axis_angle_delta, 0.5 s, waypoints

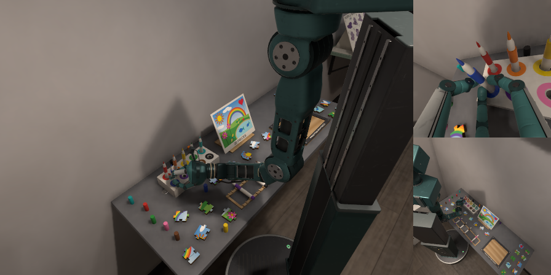R 461 -115 82, 88 -12 -46, -46 -43 -78, 14, tips 0 -15 151, 16 9 153, -11 7 151. Base. Camera 204 564 873, 12 -76 -64, -99 -11 -7

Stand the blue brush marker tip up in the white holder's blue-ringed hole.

position: 0.0 0.0 -1.4; rotation: -0.54 -0.84 -0.09 0.6; gripper: 0.0; thumb: 0.1 0.5 -0.3; index: -1.6 -0.6 -0.7; middle: 0.5 0.0 -0.2
base: 0.0 0.0 0.0
